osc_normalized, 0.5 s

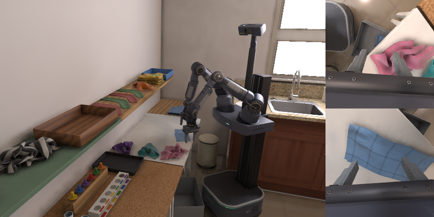R 396 -263 817, 7 -9 -99, -10 99 -9, 93. L 535 100 871, 0 0 -100, 100 0 0, 55. Base. Camera 1330 1485 1670, -36 -87 -33, -93 38 1

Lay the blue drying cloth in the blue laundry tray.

[0.117, 0.100, 0.021, 0.116, 0.054, -0.505, -0.91, 0.003, 0.002, 0.004, 0.000, 0.000, 0.000, 0.00, 0.000, 0.000, 0.000]
